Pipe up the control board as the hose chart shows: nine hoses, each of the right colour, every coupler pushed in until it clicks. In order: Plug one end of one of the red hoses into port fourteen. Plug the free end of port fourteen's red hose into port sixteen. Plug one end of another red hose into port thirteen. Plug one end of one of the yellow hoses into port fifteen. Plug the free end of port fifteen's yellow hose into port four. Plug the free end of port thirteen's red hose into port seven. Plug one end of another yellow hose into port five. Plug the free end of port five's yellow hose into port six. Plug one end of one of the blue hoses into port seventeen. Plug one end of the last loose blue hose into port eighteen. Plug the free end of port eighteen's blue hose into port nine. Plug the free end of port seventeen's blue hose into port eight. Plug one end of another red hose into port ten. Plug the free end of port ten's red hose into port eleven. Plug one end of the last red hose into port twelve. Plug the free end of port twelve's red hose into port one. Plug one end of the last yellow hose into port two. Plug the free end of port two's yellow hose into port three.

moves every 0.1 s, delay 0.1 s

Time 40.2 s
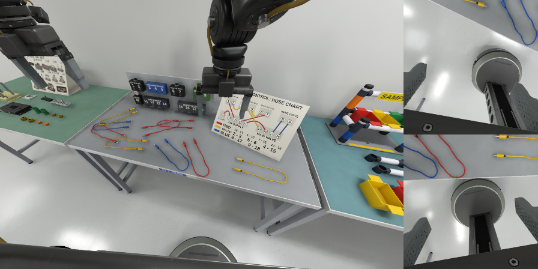C546 R515564331500600500600500494110e557472279 L407544337500600500600500494110e390479276 E504546

hold
R500498500 L500498500
R500494500e500494500 L500494500e500494500
R500489500e500488500 L500488500e499488500
R500483499e500482501 L501482499e499482500
R501478499e500479500 L500478499e501479500
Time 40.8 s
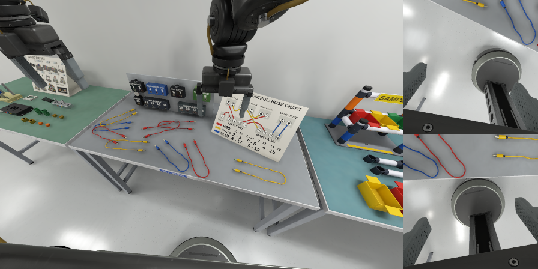C546 R515563331500600500600500494110e557473279 L407544337500600500600500494110e390480276 E504546

R501473500e500477498 L500474500e503476499
R500474500e500477498 L500474500e503476499
R500477500e500478499 L501476500e501477500
R500477500e500478500 L500477500e501478500
R500478500e500478500 L500478500e500478500
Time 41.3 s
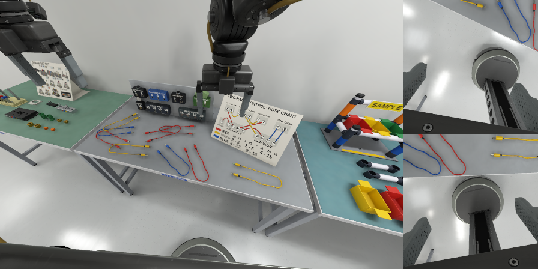C546 R515562331500600500600500494110e557473278 L407543337500600500600500494110e391480276 E504546

R500479500e500478500 L500479500e500479500
R500478500e500478500 L500478500e500479500
R500478500e500478500 L500479500e499479500
R500479499e500478500 L501479500e499479500
R501479500e500478500 L501478500e500478500
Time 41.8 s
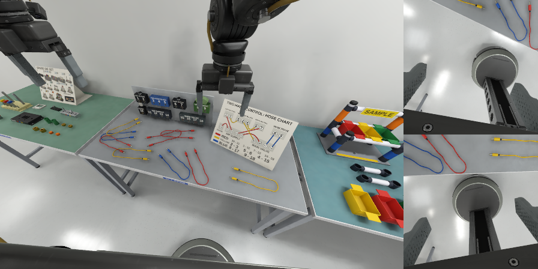C546 R515562331500600500600500494110e557473278 L407543337500600500600500494110e391480276 E504546

R500478500e500478500 L500478500e500478500
R500477500e500478500 L500477499e500478499
R500479499e500478500 L500478499e500478500
R500479500e500479501 L500479500e499479500
R500479500e500479501 L500480500e499479500
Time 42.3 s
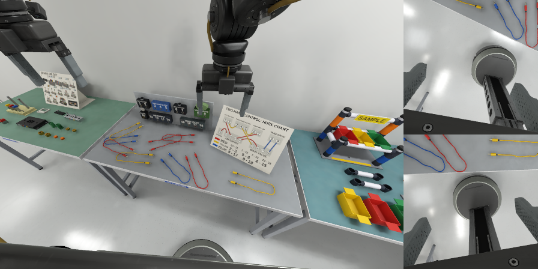C546 R515562331500600500600500494110e557473278 L407543337500600500600500494110e391480276 E504546

R500478500e500478500 L500478500e500478500
R501480500e500478501 L500479500e499479500
R501484500e500480503 L501484500e496481501
R500490499e500486503 L501490500e496488501
hold
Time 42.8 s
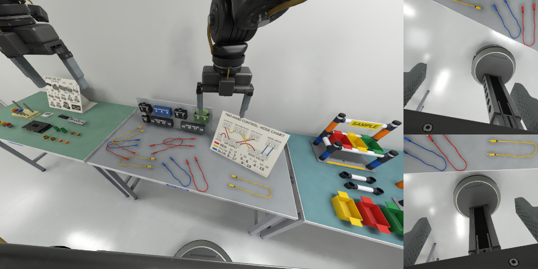C546 R515563331500600500600500494110e557473279 L407544337500600500600500494110e390480276 E504546

L499499500
hold
hold
R501499500
hold
L499501501502501499500
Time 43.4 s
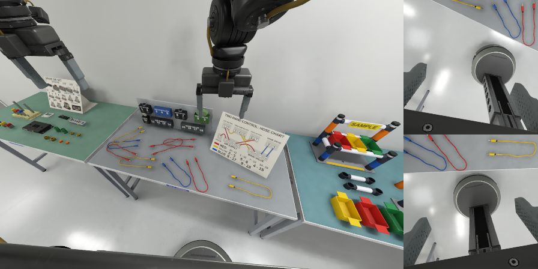C546 R515564331500600500600500494110e557472279 L407544337500600500600500494110e390479276 E504546

L497504504505503498500e488504492
L495506506507505496500e482506487
L494507507509507494500e476510484
L494508508512508492500
L493508508513509491500
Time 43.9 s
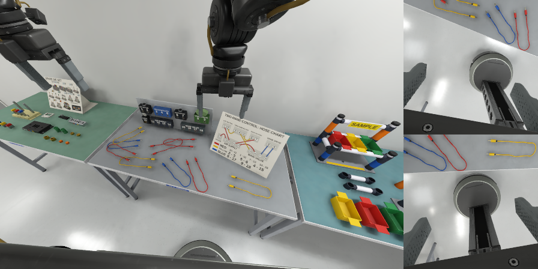C546 R515564331500600500600500494110e557472279 L405547339506599509599496487110e383482272 E504546

L493508508514509490500
L494508509514509489500
L495508509513509488500
L494508509513509487500
L494508509513508487500
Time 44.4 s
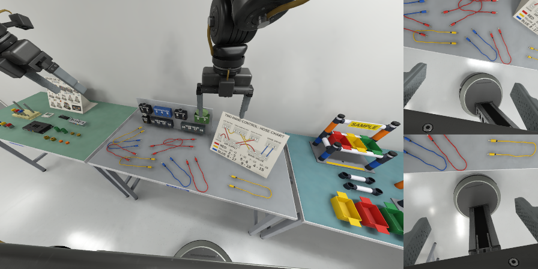C546 R515564331500600500600500494110e558472279 L402551344527592529593483469110e364497263 E504546

L494508508512508486500
L494508508511508486500
L493509509511507485500
L493509510510506486500
L493509510508505487500
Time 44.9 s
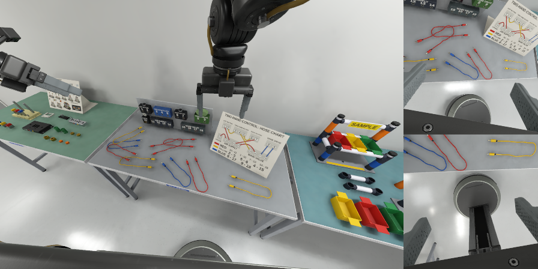C546 R515564331500600500600500494110e557472279 L399555348553574541582470451110e350519258 E504546

L495508509506505488500
L495508508505504490500
L497505505504502493500
L499502502
hold
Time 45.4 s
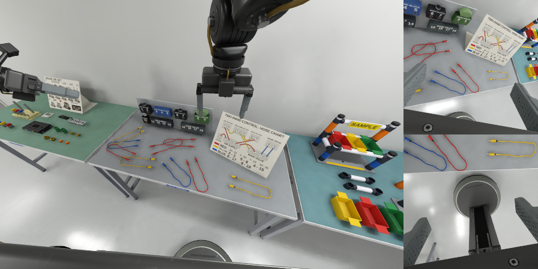C546 R515564331500600500600500494110e558472279 L396560352569558544571461441110e345533257 E504546

hold
hold
hold
hold
L500500500 B500500494
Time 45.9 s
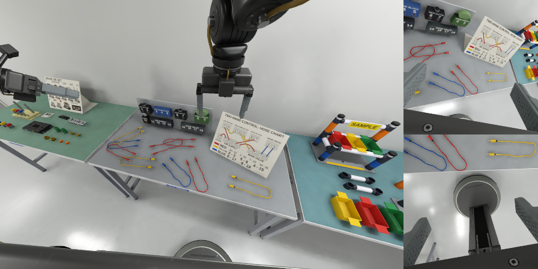C546 R515564331500600500600500494110e557472279 L395560352569557545571461441110e345533257 E504546

L500500500 B500500479
B500500461
R504500501 L504500502 B500500450
B500500450
B500500459
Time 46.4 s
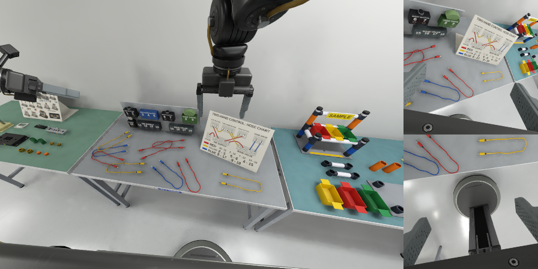C546 R515563331500600500600500494110e556472280 L396560353569557544571460441110e345533254 E504546

R500500499 B500500477
B505500494
R494499497 L494500496 B516500501
B531500502
B544500500
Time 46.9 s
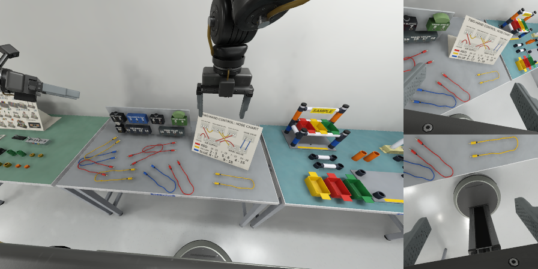C546 R515563331500600501600500494110e558472280 L395559353569557545571461441110e346533258 E504546

B552500500
B555500500
B551500500
B542500500
B530500500
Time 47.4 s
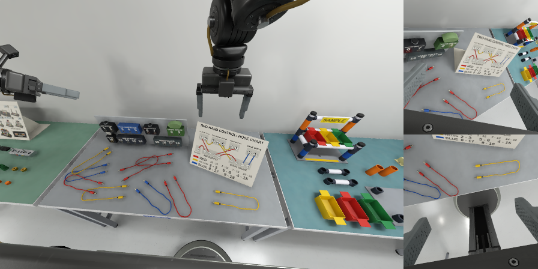C546 R514564330500600499600500494110e556472274 L395560352569558544571460442110e344533252 E504546

B514500500
B503500493
B499500478
R503499497 L503497497 B499500461
L504499503 B500500447
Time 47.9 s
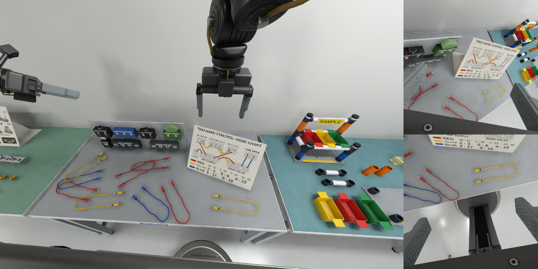C546 R515563331500600500600500494110e557472281 L395560353569557545571461441110e345533255 E504546

R504502504 L504501506 B500500439
B500500435
B500500437
B500500444
B500500457
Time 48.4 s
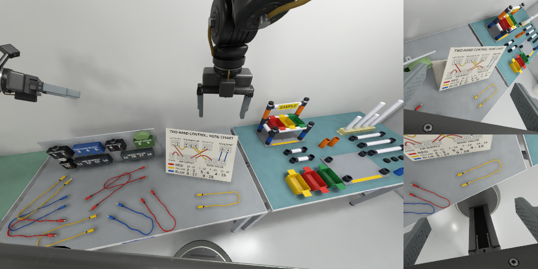C546 R515564330500600500600500494110e556472279 L396560353569557544571460441110e344533253 E504546

B500500472
L498501499
R497500501 L496501499
hold
hold
